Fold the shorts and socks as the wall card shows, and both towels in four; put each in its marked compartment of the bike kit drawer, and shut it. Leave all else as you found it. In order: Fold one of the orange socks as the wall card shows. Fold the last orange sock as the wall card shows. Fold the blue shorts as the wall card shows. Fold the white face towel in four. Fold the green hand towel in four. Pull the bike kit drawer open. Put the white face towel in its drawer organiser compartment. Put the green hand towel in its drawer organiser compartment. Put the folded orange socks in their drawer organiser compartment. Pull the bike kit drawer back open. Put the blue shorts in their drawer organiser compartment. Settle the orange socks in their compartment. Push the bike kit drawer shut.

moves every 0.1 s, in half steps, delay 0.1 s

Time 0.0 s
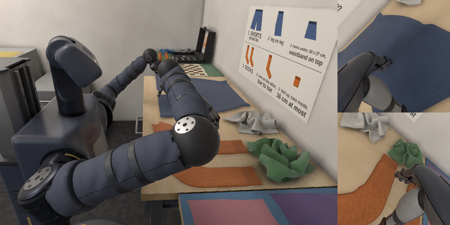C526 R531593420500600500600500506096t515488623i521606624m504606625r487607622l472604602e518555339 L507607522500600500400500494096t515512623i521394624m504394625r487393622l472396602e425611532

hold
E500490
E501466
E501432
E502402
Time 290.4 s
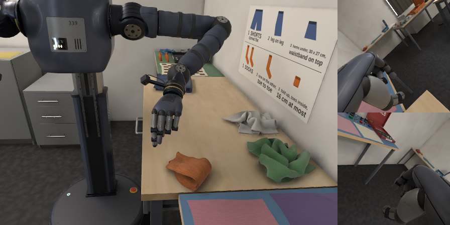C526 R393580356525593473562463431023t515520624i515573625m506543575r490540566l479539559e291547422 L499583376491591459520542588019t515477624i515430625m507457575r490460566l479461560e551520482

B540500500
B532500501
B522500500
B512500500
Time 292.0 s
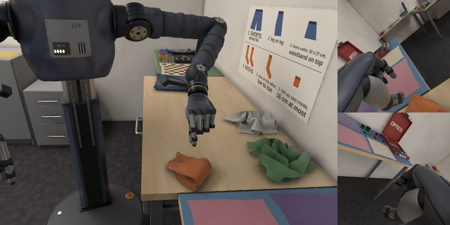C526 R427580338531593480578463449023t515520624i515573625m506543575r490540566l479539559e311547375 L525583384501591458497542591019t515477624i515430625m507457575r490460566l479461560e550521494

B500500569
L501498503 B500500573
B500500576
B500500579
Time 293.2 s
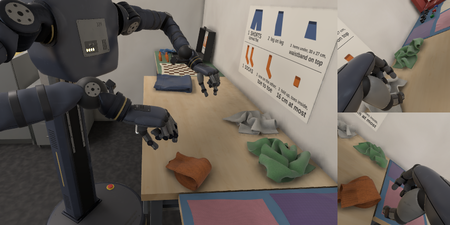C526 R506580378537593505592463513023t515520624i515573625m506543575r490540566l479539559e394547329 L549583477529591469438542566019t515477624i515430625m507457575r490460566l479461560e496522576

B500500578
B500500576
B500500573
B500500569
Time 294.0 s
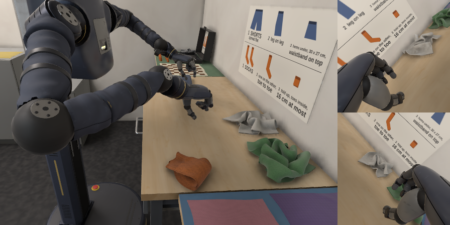C526 R533580424531593520578463550023t515520624i515573625m506543575r490540566l479539559e453547333 L531583533539591484416542534019t515477624i515430625m507457575r490460566l479461560e440522600

B500500543
R500500498 B500500537
B500500532
R498500498 B500500525
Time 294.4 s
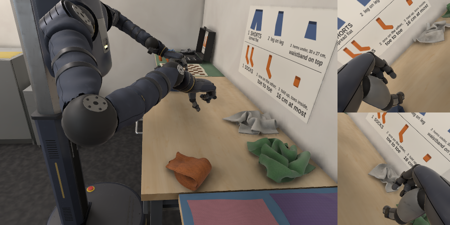C526 R537580439528593524571463560023t515520624i515573625m506543575r490540566l479539559e470547339 L521583547541591489412542523019t515477624i515430625m507457575r490460566l479461560e421521602

L500498498500502500500 B500500518
R500500498 B500500511
R500500498 L502500499 B500500505
hold
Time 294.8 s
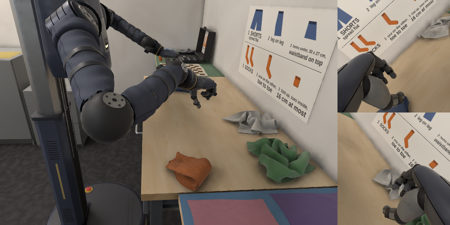C526 R538580445527593525568463563023t515520624i515573625m506543575r490540566l479539559e477547343 L517583551541591491411542519019t515477624i515430625m507457575r490460566l479461560e413521603

hold
hold
hold
R502500500t500495500i500504500 L502500500t500507500i500493500e499508498
R504500499e500502500 L507500498e500518498
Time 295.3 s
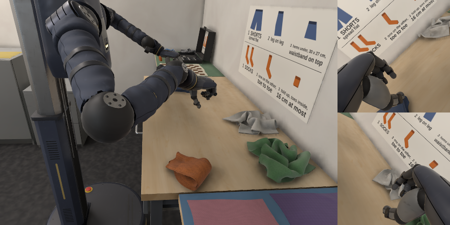C526 R538580445527593525568463563023t515520624i515573625m506543575r490540566l479539559e477547343 L517583551541591491411542519019t515477624i515430625m507457575r490460566l479461560e414520603

R504502499500502502500t500496500e503500503 L512500493501500502500e506522499
R504502499 L514498487501502502500e513522499
R504502499 L512498484
R504500499498500501500 L511498488500502502500
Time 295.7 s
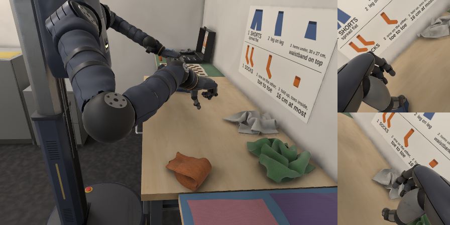C526 R539581445527593525569464563029t515516624i515577625m506543575r490540566l479539559e478547343 L519583550540591491411541520029t515483624i515423625m507456575r490460566l479461560e415524603

R504500499498502501500 L509500490500502502500
R509502498498504501500 L521500482501504502500
R519506497497506503500 L543500461502506507500
R531508493497506505500 L561500443503508511500
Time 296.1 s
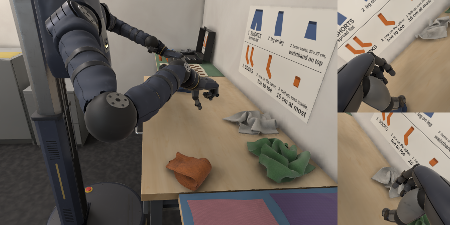C526 R541581444526594523571466562029t515516624i515577625m506543575r490540566l479539559e480547344 L523583546538592491411539522029t515484624i515423625m507456575r490460566l479461560e420537601

R537512493494508507500 L570502433503512513500
R541512492494510509500 L573502429505512514500
R541510494494510509500 L572502427505512512500e608570444
R539510493494508507500 L570502426503512511500
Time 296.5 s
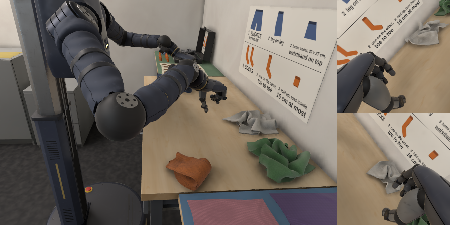C526 R548583443522596518576471559029t515516624i515577625m506543575r490540566l479539559e483548347 L536583533528595491409530530029t515484624i515423625m507456575r490460566l479461560e437551594

R541512492494510507500 L570504426503510511500
R543512492494510507500 L570506426504508509500
R543514492494510507500 L568512426504508507500
R545514493494510507500 L565516427502506507500
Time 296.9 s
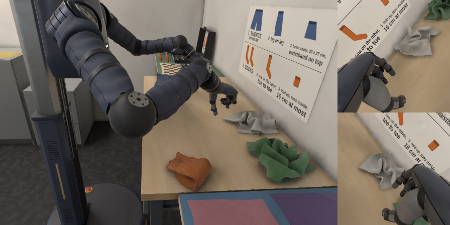C526 R557586441518598512581478555029t515516624i515577625m506543575r490540566l479539559e488549352 L551585517519598492410521538029t515484624i515423625m507456575r490460566l479461560e460560580

R543514494496510507500 L557518434503506505500
R538510497497508505500 L549518442503506505500
R528508496497508503500 L538514456503504505500
R519506497498506501500 L526510469
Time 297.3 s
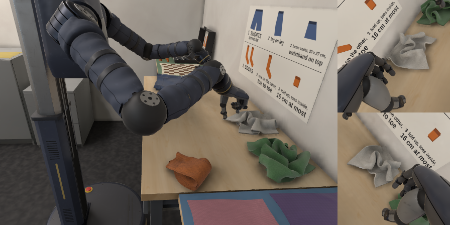C526 R566589439513599508586485549029t515516624i515577625m506543575r490540566l479539559e493551357 L564589502514599493411515543029t515484624i515423625m507456575r490460566l479461560e475561566

R511502499 L514504485
hold
R498498500 L498498500
hold
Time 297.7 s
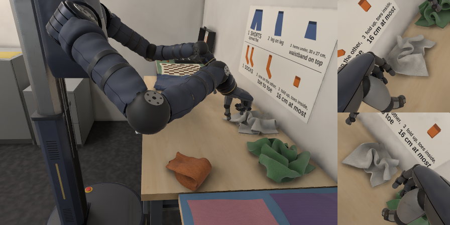C526 R569590439512599507587486547029t515516624i515577625m506543575r490540566l479539559e494551359 L567590498512599494411514544029t515484624i515423625m507456575r490460566l479461560e479561561

L500500500
Lt500499500
L504504493500498502500t500497500i500502500
L511510480501494504500t500490499i500508499m500500498r500500498l500500498
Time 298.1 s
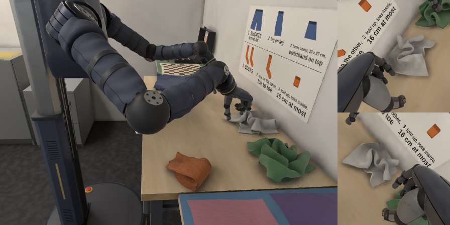C526 R568590439513599507587486547029t515516624i515577625m506543575r490540566l479539559e494551358 L567590498513599494411514544029t515483624i515423625m507456575r490460566l479461560e479561561

L520520468503488505500t500497500i500502500m500500499r500500499l501500500
L527530457502482507500t500491499i500508499m500500498r500500498l500500499
L528536453502480507500t500503501i500498501m499500501r500500501l500500501
L526540455504478507500
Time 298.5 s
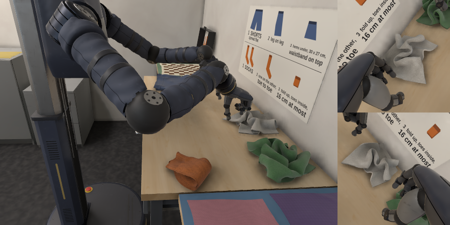C526 R568590439513599507587486547029t515516624i515577625m506543575r490540566l479539559e494551358 L572595490508600496406509534018t516476624i515430625m507456573r490460565l479461559e483562553

L522544460504478507500m500500501
L519548465502482507500t500502500
R500500502 L514550475502484507500
R500500500 L511550480501486506500
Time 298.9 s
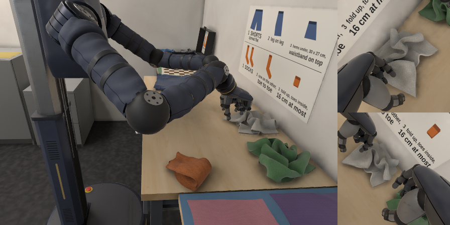C526 R568590439513599507587486547029t515516624i515577625m506543575r490540566l479539559e494551358 L576605482502600499402502520024t515480625i515426626m506457574r490460566l478461560e488564539

L505544487501492502500
L501534494500496500500
L500518500
L500508502500500500500
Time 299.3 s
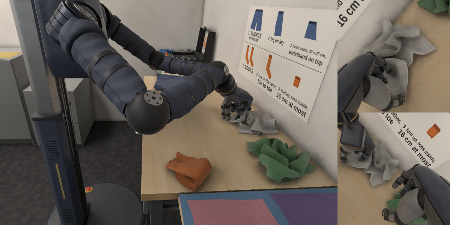C526 R568590439513599507587486547029t515516624i515577625m506543575r490540566l479539559e494551358 L578614479500600500401500515024t515480625i515427625m506457574r490460566l478461560e489565532

hold
Li499499500
Lt499498500i499500500
Lt500494500i500505500
L500506502
L501506502t500494500
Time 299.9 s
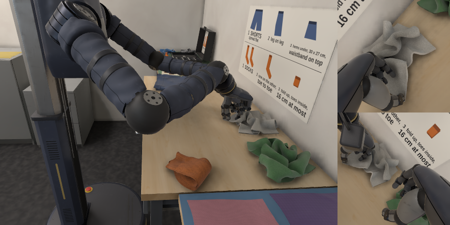C526 R568590439513599507587486547029t515516624i515577625m506543575r490540566l479539559e494551358 L578614479501600500401501515022t515478625i515427625m507457574r490460566l478461560e488565531

Lt500495500i500506500
R501500502 L500506502t500495500
L500506502t500495500i500506500
L501506502t500495500i501507500
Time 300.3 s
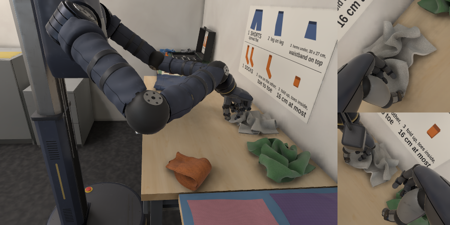C526 R568590439513599507587486547029t515516624i515577625m506543575r490540566l479539559e494551359 L578614479501600500401501515013t515472625i515431626m507457574r490460566l478461560e489565531

Lt500495500i501507500
L500506502t500495500i501507500
R500500498 L500508500t500495499i501508499
L502508500t500494499i501508499
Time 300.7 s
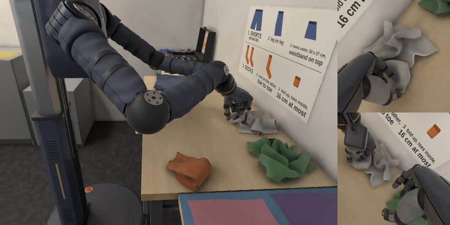C526 R568590439513599507587486547029t515516624i515577625m506543575r490540566l479539559e494551359 L579613479501600500401501515005t515466625i515437626m507457574r490460566l478461560e489565531

Lt500495500i501508500
L500506500
Lt500496500i501508499
L500508502t500493500i501509498
